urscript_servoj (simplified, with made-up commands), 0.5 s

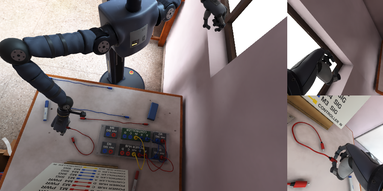R joints 16 114 -77 120 18 -42 126, 238 -609 52, -9 -6 -99, 53 -85 0, 2, tips 19 34 107, 21 57 108, 7 45 62, -10 43 55, -22 42 51. L joints 13 124 44 136 93 -66 72, 386 212 537, 50 0 -87, -87 0 -50, 12, tips 17 -28 106, 17 -66 108, 6 -43 74, -10 -40 66, -21 -39 60. Torso joints 720. Base. Camera 552 -450 1044, -19 34 -92, 62 77 16
right: servoj([0.2724, 1.9829, -1.3365, 2.0956, 0.3134, -0.7335, 2.1966])
right: rq_move(249)
right: set_thumb([0.019, 0.034, 0.107])
right: set_index([0.021, 0.057, 0.108])
right: set_middle([0.007, 0.045, 0.062])
right: set_ring([-0.010, 0.043, 0.055])
right: set_little([-0.022, 0.042, 0.051])
left: servoj([0.2196, 2.1650, 0.7673, 2.3806, 1.6196, -1.1498, 1.2576])
left: rq_move(223)
left: set_thumb([0.017, -0.028, 0.106])
left: set_index([0.017, -0.066, 0.108])
left: set_middle([0.006, -0.043, 0.074])
left: set_ring([-0.010, -0.040, 0.066])
left: set_little([-0.021, -0.039, 0.060])
set_torso([0.720])
set_base([0.000, 0.000, 0.0000])

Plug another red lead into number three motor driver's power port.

right: servoj([0.2570, 1.8845, -1.4653, 1.9685, 0.1197, -0.7004, 2.2292])
right: rq_move(255)
right: set_thumb([0.021, 0.053, 0.095])
right: set_index([0.022, 0.040, 0.097])
left: servoj([0.2201, 2.1635, 0.7665, 2.3810, 1.6189, -1.1503, 1.2570])
left: set_ring([-0.010, -0.040, 0.067])
set_base([0.000, 0.000, 0.0003])
